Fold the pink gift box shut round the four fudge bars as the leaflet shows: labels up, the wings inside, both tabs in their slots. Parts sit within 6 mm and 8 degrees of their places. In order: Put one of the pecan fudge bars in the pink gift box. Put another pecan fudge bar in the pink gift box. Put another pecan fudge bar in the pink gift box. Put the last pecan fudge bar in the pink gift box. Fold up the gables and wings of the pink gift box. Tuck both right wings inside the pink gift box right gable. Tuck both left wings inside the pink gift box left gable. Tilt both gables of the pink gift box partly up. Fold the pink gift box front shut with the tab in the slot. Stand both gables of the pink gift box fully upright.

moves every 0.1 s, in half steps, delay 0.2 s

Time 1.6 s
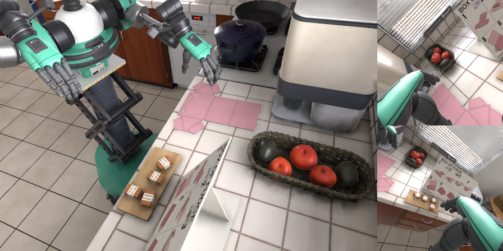C546 R409600393500600500579500439096t515488623i521606624m504606625r487607622l472604602e308579408 L499623425500600499421500562096t515512623i521394624m504394625r487393622l472396602e473627508

hold
R501500503
R504502505505502496500
R512506511514504491500
R519512519523506487500e498504499
R526516527530510482500e497502501
R533516535539514477500e496506500
R539514543550518474500e495512497 L499498502
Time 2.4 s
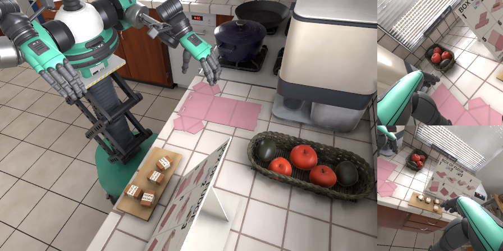C546 R411601396505599509577502437096t515488623i521606624m504606625r487607622l472604602e308579408 L499623425500600499421500562096t515512623i521394624m504394625r487393622l472396602e473627508

R543512547563524470500e495514497
R547504549573530468500e493516496
R551494549585534467500e494520495
R551476549599538466500e495526493
R552446547614540462500e494534490
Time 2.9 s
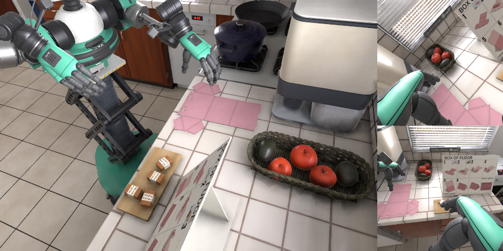C546 R422604408533580550566518427096t515488623i521606624m504606625r487607622l472604602e306582408 L499622425500600499421501562096t515512623i521394624m504394625r487393622l472396602e473627508

R548412538628538461500e493542487
R537392519641536463500e497550485
R526386493650532467500e498556483
R516394465659528472500e502558483
R509416439667522478500e505562482
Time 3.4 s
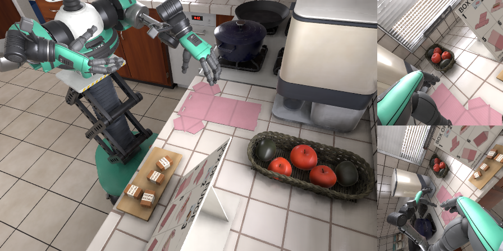C546 R436585419569492572557568454096t515488623i521606624m504606625r487607622l472604602e305590405 L499623425500600499421500562096t515512623i521394624m504394625r487393622l472396602e473627508

R503446420673516484500e508562484
R502482409675510489500
R506518411676506494500
R510554424674502498500
R513584444673500502500
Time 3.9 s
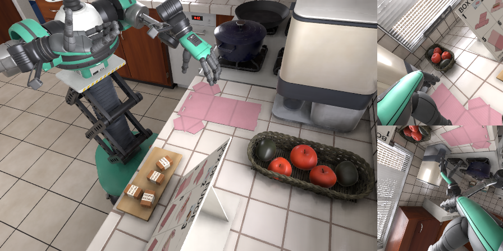C546 R438565400570431482567555549096t515488623i521606624m504606625r487607622l472604602e307604401 L499623425500600499421501562096t515512623i521394624m504394625r487393622l472396602e473627508

R516608473667498508500
R516620504661496511500
R514624530654500517500
R505618539638508524500e524540492
R494600533614516528500e523522494
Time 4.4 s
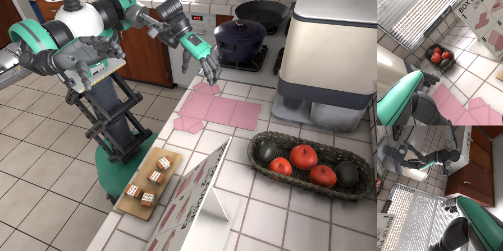C546 R442591387570519431569457559096t515488623i521606624m504606625r487607622l472604602e312618398 L499623425500600499421501562096t515512623i521394624m504394625r487393622l472396602e473627508

R484582521591524529500
R477570518575526530500
R475560518564526529500 L500500500
R476550519554524526500
R478542520544522523500
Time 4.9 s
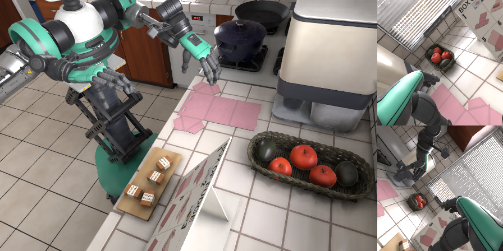C546 R439619396549584474585448492096t515488623i521606624m504606625r487607622l472604602e318625397 L499623425500600499421501562096t515512623i521394624m504394625r487393622l472396602e473627508

R479534518536520521500
R480526517528516519500
R484518514521512516500
R488512510515510510500
R493508505508506506500
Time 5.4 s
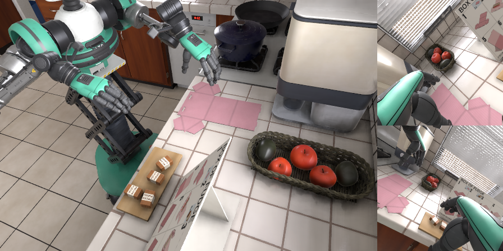C546 R432630401528596502588475460096t515488623i521606624m504606625r487607622l472604602e322627396 L499623425500600499421501562096t515512623i521394624m504394625r487393622l472396602e473627508

hold
hold
hold
R500494500 L500494500
R499482502e499488502 L499482502e491490495
R499468502e500474504 L497466501e485476494
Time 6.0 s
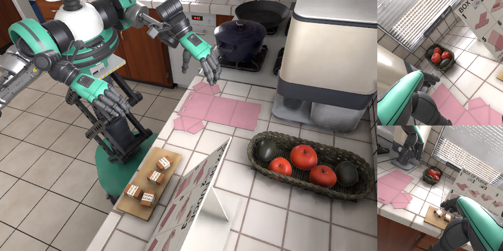C546 R430632403523597507587483454096t515488623i521606624m504606625r487607622l472604602e323627396 L499623425500600499421501562096t515512623i521394624m504394625r487393622l472396602e473627508

R499452502499500497500e502464505 L496452503e482460495
R497444501e507466504 L498444504e482452495
R499448502e507464504 L499450502e484454496
R500456500e504464505 L500458500e487458500
R503462499e502464505 L501464498e488462501
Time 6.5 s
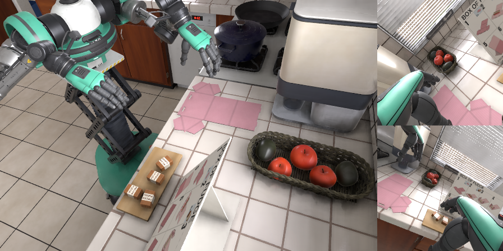C546 R430622403524597507587482454096t515488623i521606624m504606625r487607622l472604602e324621396 L499613426500600499421501562096t515512623i521394624m504394625r487393622l472396602e470619506

R501464498e502464505 L501462498498500499500e488462501
R500462500e500464504 L500462500e488462501
R499462502e500462504 L500462500e488460501
R500460500e502462505 L500462500e489458499
R500460500e503462504 L502460501e489458499
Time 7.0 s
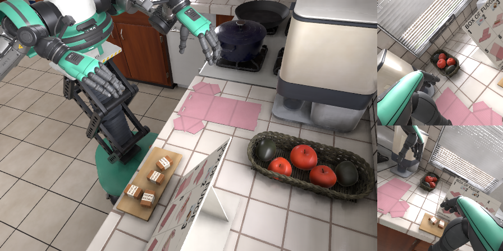C546 R430611403524597507587482454096t515488623i521606624m504606625r487607622l472604602e324612397 L499602425500600499421501562096t515512623i521394624m504394625r487393622l472396602e466608506

R500462500e503464504 L502462501e488460496
R500468500e500464504 L500468500e488464496
R501478498499500502500e497466505 L500478500502500501500e488472498
Re498482504 L500492500e490486497
hold
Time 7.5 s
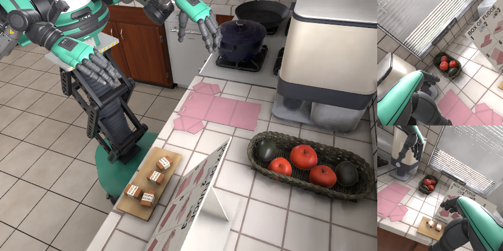C546 R430602403524597507587482454096t515488623i521606624m504606625r487607622l472604602e325602398 L499592425500600499421501562096t515512623i521394624m504394625r487393622l472396602e464598506

hold
hold
hold
B501499501
B504495509
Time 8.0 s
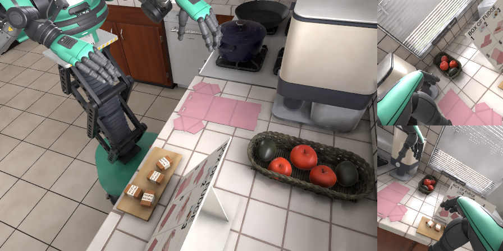C546 R430601403523597507587483454096t515488623i521606624m504606625r487607622l472604602e324600399 L499592425500600500421500562096t515512623i521394624m504394625r487393622l472396602e462596505

R500498500 B510488522
B517479537
B524471551
B529465562
L503502490 B533462570
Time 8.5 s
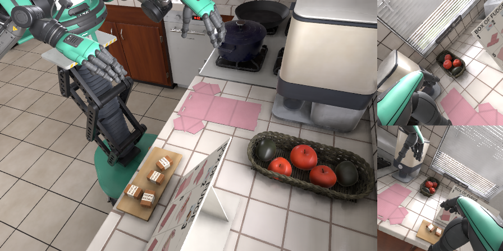C546 R436600402523597508590482459096t515488623i521606624m504606625r487607622l472604602e331600390 L504591428500600499418501557096t515512623i521394624m504394625r487393622l472396602e463596505

R504500497502500501500 B536459575
R503498504 B537459577
B536460574
B533463568
B528467560
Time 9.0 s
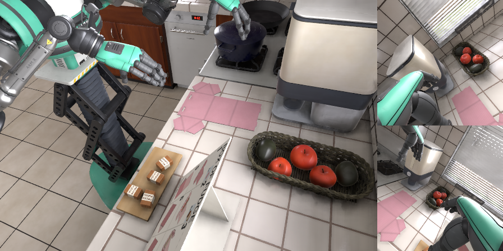C546 R465600393520597514597483482096t515488623i521606624m504606625r487607622l472604602e366600358 L524592436500600500406500535096t515512623i521394624m504394625r487393622l472396602e465596501

B522473548
B515481534
B508490518
hold
hold
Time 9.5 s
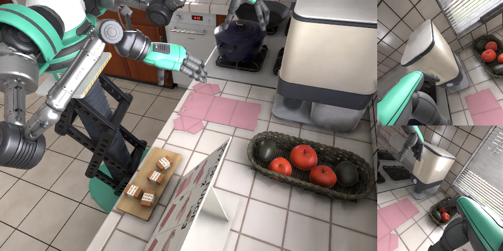C546 R489601393516597518599483502096t515488623i521606624m504606625r487607622l472604602e398600339 L538592445500600500401500516096t515512623i521394624m504394625r487393622l472396602e467596499

hold
hold
hold
hold
hold
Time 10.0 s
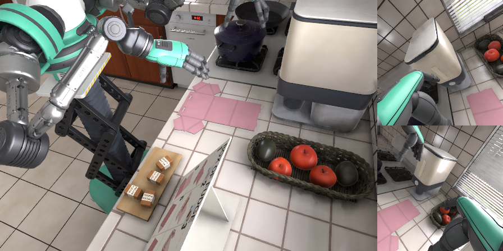C546 R489600394516597518598483503096t515488623i521606624m504606625r487607622l472604602e400600338 L538591448500600499401500515096t515512623i521394624m504394625r487393622l472396602e467596499

hold
hold
hold
hold
Li499500500m500508500r500503501
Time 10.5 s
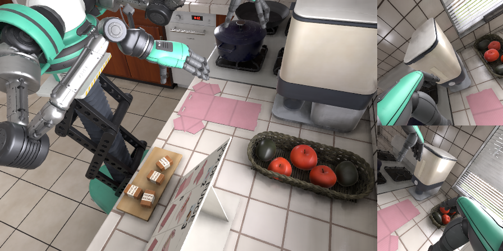C546 R489600394516597518598483503096t515488623i521606624m504606625r487607622l472604602e399600338 L538592447500600500401500515096t515512623i521394624m504394625r487393622l472396602e467596499

Li497500500m500530494r500525500l501510505
Li495500500m501553474r501555484l504540505
Li495500500m502552453r502560458l507562484
Lm502532456r502540446l506553458
Ll504527456
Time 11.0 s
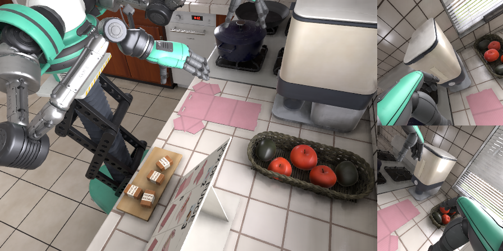C546 R489600394516597518599483503096t515488623i521606624m504606625r487607622l472604602e399600338 L538592447500600500401500515087t515512623i518394624m504425618r488420621l473409608e467596499

Lm501501492l500504472
Lm500500498r501500495l500500492
Ll501500498
Ll501500498
Rr500497501
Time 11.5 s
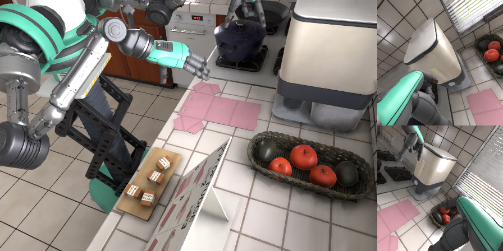C546 R489600394516597518598483503096t515488623i521606624m504606625r487607622l472604602e399600338 L538592447500600500401500515072t515512623i515395624m506456575r490460567l478462562e467596499

Ri501500500m501500500r500476499l501488505
Ri502500500m502500500r501442481l505457504
Rr502439455l507437481 Ll500499499
Ri502500500r503460449l506449455
Rr501488466l502477458
Rr501499488l500497475
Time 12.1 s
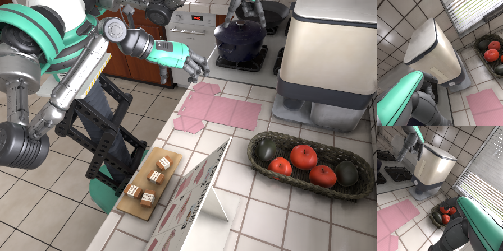C546 R489600394516597518598483503096t515488623i523605624m506606625r488552604l476562606e399600338 L538592447500600500401500515072t515512623i515395624m506456574r491460566l479462560e467596499

Rr500500497l500500494
Rr500501496l501500496
R499502502l501501497 L499504502
R499520511502502501500r500500498l501500498 L489522508497502501500e501520525
R500542522503506504500r500500499l500500499 L478546516495504502500e499538554
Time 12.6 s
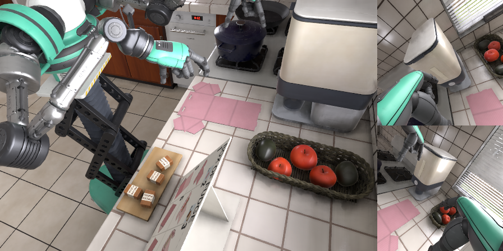C546 R489600394516597518598483503096t515488623i524605624m506606625r490540569l478538562e399600338 L538592447500600500401500515072t515512623i515395624m506456574r491460566l479461560e467596499

R501566537504510505500 L468574526492506503500e492554581
R500580547504512505500 L458592532488508505500e483562595
R500590552506512505500 L453602534487510507500e469572590
R498594551506512505500 L451604533487510507500
R499592549506512505500 L452602532488510505500
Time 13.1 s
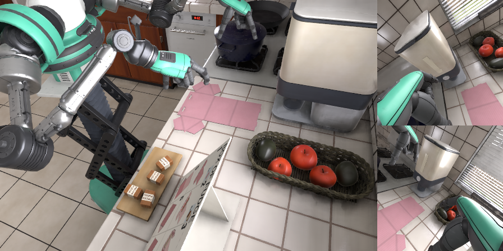C546 R489613400515597520599486496096t515488623i524605624m506606625r490540567l479539560e399605340 L532605451499600494402500519072t515512623i515395624m506456574r491460566l479461560e465606513

R499592549506512505500 L455600531488508505500
R499592549506512505500 L454602532488508505500
R499592549506512505500 L456602533488510505500
R498592551506512505500 L453602534487510504500
R499592549506512505500 L454600532487508504500
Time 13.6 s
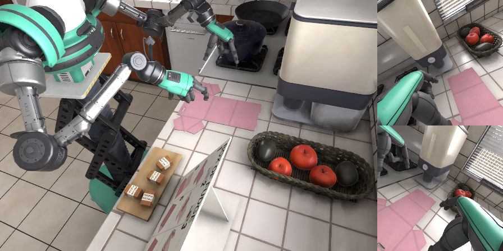C546 R489637413512596524598491485096t515488623i524605624m506606625r490540566l479539560e401618348 L520632459494599484404499527072t515512623i515395624m506456574r491460566l479461560e451626531

R498590548506512505500 L455598531488508505500
R499584545504512505500 L458594530489508503500
R499566536505508503500 L465576525491508504500
R498546526504506502500e498516521 L477552518494504503500
R498524512 L489526508497502501500
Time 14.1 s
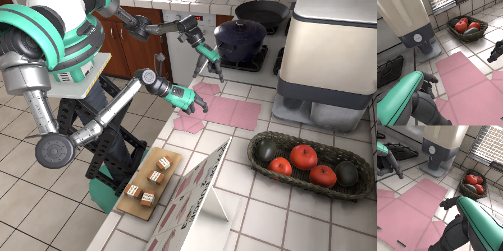C546 R489660426510596528596497474096t515488623i524605624m506606625r490540566l479539560e400631359 L509658467489596474406499535072t515512623i515395624m506456574r491460566l479461560e431636544

L496510503
hold
hold
hold
hold
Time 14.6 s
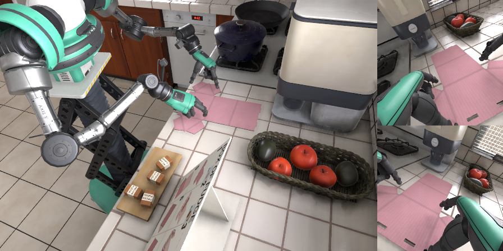C546 R488666429510595529596499471096t515488623i524605624m506606625r490540566l479539560e400633362 L506665469488595472407499537072t515512623i515395624m506456574r491460566l479461560e426636547

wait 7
R502516501 L498516499
R503532499 L499534497
R500536500 L501540498
R500530500 L500532500
R500522500 L499524502
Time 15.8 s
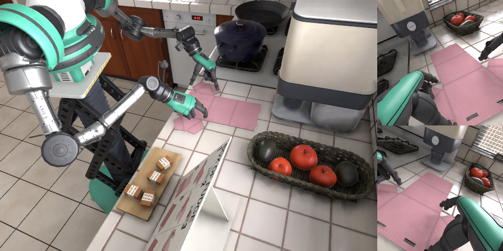C546 R489669430510595529596499471096t515488623i524605624m506606625r490540566l479539560e399634363 L506668469488595472407499537072t515512623i515395624m506456574r491460566l479461560e425637547

R500516500t500503501i500497501m500497500 L500516500t500497501i500503501
Rt500504501i500495501m500498500r500500499 L501508498
R500504500t500512503i500492502m500494501r500500498l500501498 L498502495500498500500
R497502492t500521504i499490503m500487501r500500497l501500497 L493500487
R494502481500496500500t500498500i500502500m500497501r500500501l500500501 L486500479500496500500
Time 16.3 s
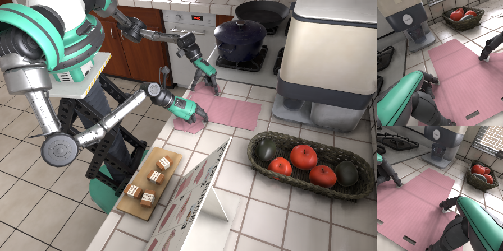C546 R489674429511595529596498471096t515490624i524603625m506606625r490540566l479539560e398635363 L506674469488595472407499537069t515510624i515396624m506456574r491460566l479461560e424638546

R490502472500494500500i500505499m500499500r500500501l500500502 L483500476500494500500
R492504469501494503500t499488497l500500502 L483500473500494500500i501502501
R493502469501496503500t499494498m499502499 L484500474500496500500
R493502469500496500500t500499500m499501500 L484500474500496500500
R492502471500494500500 L484500474499496502500
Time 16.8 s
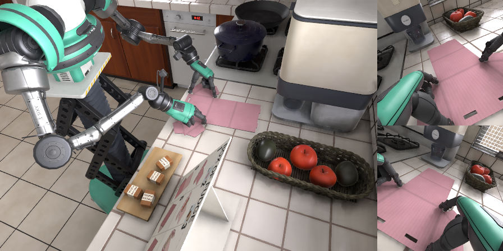C546 R487674425510595529597498474095t515492624i524602626m507602625r490540566l478539560e396632359 L503674464489595471406499533068t515509624i515397624m506456574r491460566l479461560e423640544

R492502471 L484500474500494500500
R492500471501496503500m498500500 L484500474500494500500
R491500473501496503500 L485498477
R494494481500496500500 L490492484500498500500
R497488492500498500500m499499501 L497486494
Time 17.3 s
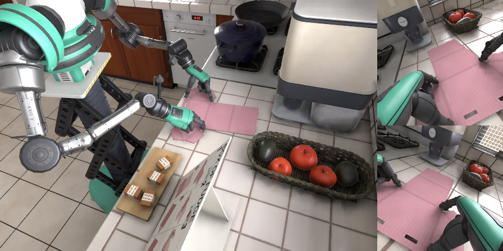C546 R485675418508595530598498478096t515491624i524602625m507604625r490540566l478539560e392627353 L499674458491595470404499528067t515509624i515398625m506456574r491460566l479461560e421642539

R501476494 L502476505
R498466490m501499500 L504468513i500499500
R496462487e502474479 L505464516
R496464487 L504464513
R498474490 L504476509
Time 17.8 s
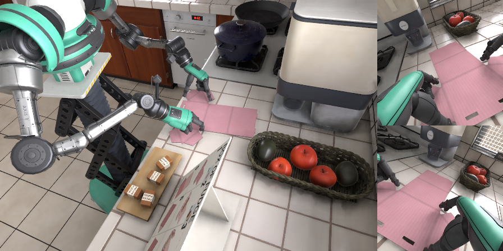C546 R484670414508595530598498480096t515491624i524602625m505603626r490540566l478539560e391624350 L498669457491595470404499527067t515509624i515398625m506456574r491460566l479461560e421642539

hold
R500498500 L500498500
hold
R498496499t500504500i500499500m500497500 L499500502500502500500t500496500i500502500
R496480491499506502500t500509500i500493500m500491500 L501498507501510498500t500491500i500507500
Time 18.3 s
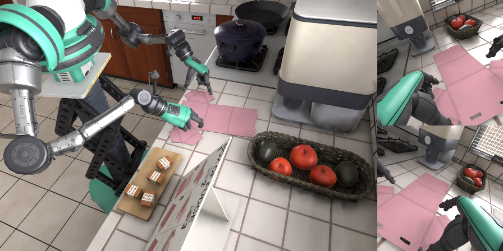C546 R484665413508595530598498480096t515491624i524602625m506602625r490540566l478539560e391620347 L499664458491595470404499527067t515509624i515399625m506456574r491460566l479461560e423641540

R494464481497512501500t500512500i500490500m500488500 L503498513501520494500t500488500i500510500
R489470465495524502500t500505500i500490499m500495500 L503496515502526492500t500489496
R483486451492532503500t500504500i500497499m500496500 L502496514502528492500t500489490i500509491
R478496442491538504500t500503500i500501500 L502494514500528491500t501488483i500511484
R479498437491540504500t500502500i500499500 L502496514500528491500t500491486i500511483
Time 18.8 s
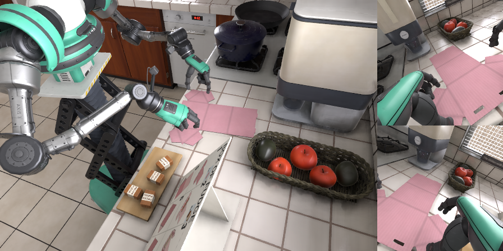C546 R482660407510596526595499468075t515502624i524591625m506593625r490540566l478539560e390618345 L499664461491596473409503541047t515495623i516410625m506456574r491460566l479461560e424639544

R479498437491540504500 L503496515500528491500t501489491i501509489
R479498440491538504500i500498500 L503496515500526491500t500493498i500501500
R479500444494538503500 L503496515500526491500t500494498i501504498m500500499r499500499l500500499
R480498447499540502500 L502496514502526492500t500500499i500503499m500500499r499500500l500501500
R479498449502540501500e488488492 L502496514502528492500t500498499i500502498m500501500l500501500
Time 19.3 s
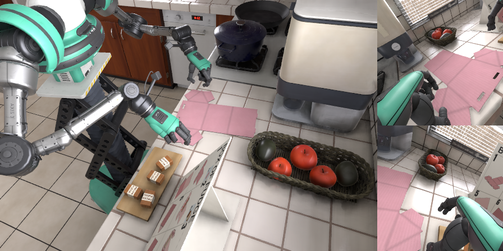C546 R477659391515598515579498438072t515503624i524590625m506591625r490540566l478539560e386616343 L500663465493597476422509562025t517480607i516423609m506456574r491460566l479461560e426635550

R479498449502540501500e489486490 L502498514502528492500i500504500m500500501l500500501
R478500450502540501500 L503496515499528493500
R477498450504540500500 L503496515499526493500t500501500i500502499l500499500
R476498447504540500500 L502496517500526491500t501492498i502509497m500500497r500499498l501499498
R477498445503540499500 L502496514502528492500t500499500i500501500m500500499r501500500l501500500
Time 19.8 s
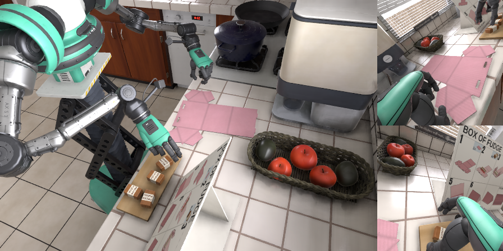C546 R472659377519598510552499414072t515503624i524590625m506591625r490540566l478539560e383613341 L500662469494598479441514579019t516477606i517429607m506456575r490460566l478461560e428631555

R478498443502540501500 L502496514502528492500t500497500i500503500l501500499
R476500442502540501500 L502496514500526491500t500503501i499496502m500500502r500500501l500501501
R475500440500540500500 L501496516500526491500m500500501
R473500439498540499500 L503496515502528492500
R473498439498540499500e490482493 L503496515502528492500
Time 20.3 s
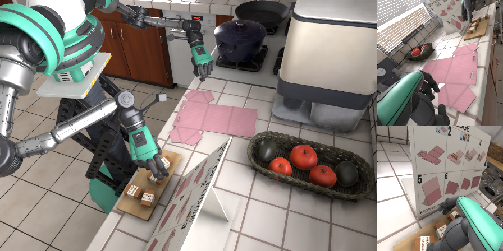C546 R466658363523597505518501402072t515503624i524590625m506591625r490540566l478539560e379610340 L501661473498598481463517591016t517475606i517432607m506457574r490460566l479461559e430628557

R474500437500540500500 L502498514502528492500
R476500438500536500500 L502496514500526491500
R477500448500532500500 L502496514501524494500
R487498469497520501500 L502498510500516496500
hold
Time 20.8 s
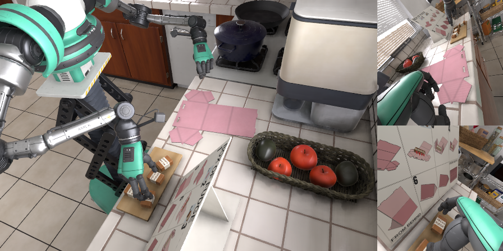C546 R460658347524597497484501401072t515503624i524590625m506591625r490540566l478539560e375605338 L501660476501598482487518598018t517476606i517430608m506457574r490460566l479461560e433626557

hold
hold
hold
R492518494501502498500t500503500i500497500m500497500
R486538488501504498500t500504500i500498500m500498500
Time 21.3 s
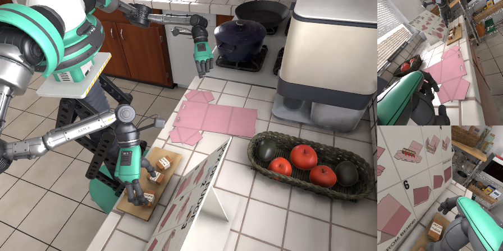C546 R459658344523597494478500402072t515503624i524590625m506591625r490540566l478539560e375606338 L502660477501598482492518598018t517476606i517430608m506457574r490460566l479461560e434626556

R484548487500504500500t500509500i500495500m500496500r500500498l501500498
R489546490t500501500i500499500m500499500r500500501l501500500
R496542495500502500500i500499500m500499500r500500501
R498536499r500500501l500500501e502514505
R499522502
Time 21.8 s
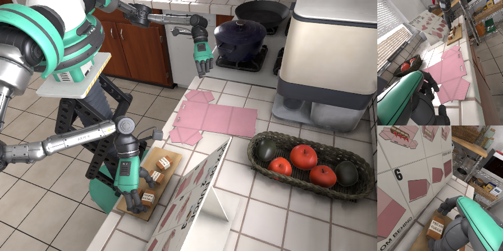C546 R456668341524597494476500403063t516509624i524587625m506587625r490540566l479539559e373607339 L502660477501598482492518598018t517476606i517430608m506457574r490460566l479461560e434626556

hold
Rt500506500i500494500m500495501 L500498500
Rt500512500i500488500m500489501
Rt500512500i500488500m500488501
Rt500504500i500495500m499488501
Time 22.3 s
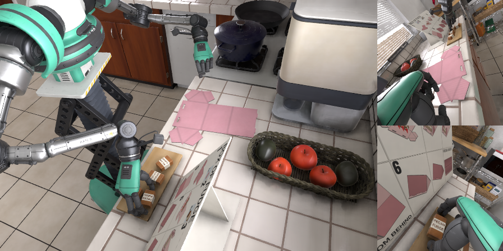C546 R456671341524597493475499403061t515509624i524584625m507587624r490540566l479539560e373609340 L501660477501598482492518598018t517476606i517430608m506457574r490460566l479461560e434626557

Rt500499500m499501501
Rt500504499i500497499m499502500r500500499l500500499
Rt501511499i499495500m499500500r500500497l501500497
Rt501513498i499494499m499497500
Rm499495500r500500497
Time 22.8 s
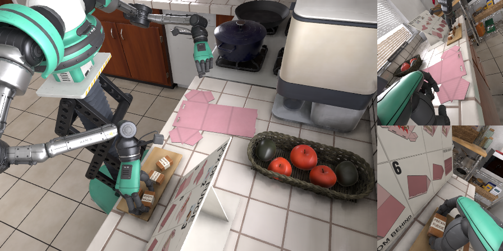C546 R456671341524597493476499403049t515515624i524577625m507582624r490540566l479539559e373609340 L501660477501598482492518598018t517476606i517430608m506457574r490460566l479461560e434626557

Rt501511499i499490499m499493500r500500497l501500497
Ri499489499
Rr500500497
Rt502511498r500500497l500500498
R501490503
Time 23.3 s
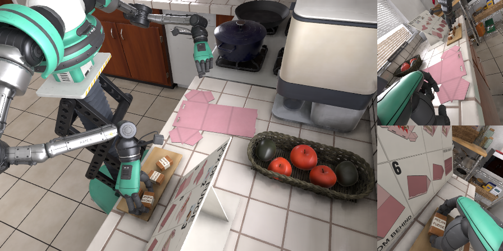C546 R456671341524597493475499403046t515518624i524578626m507580624r490540561l479539555e373608340 L501660477501598482492518598018t517476606i517430608m506457574r490460566l479461560e434626557

R501462503
R504438509502496501500t502512498m500497500r500501498l500501499
R509432525502488501500
R518448548502480501500
R527470570504470502500t501513498r499501499l500501499
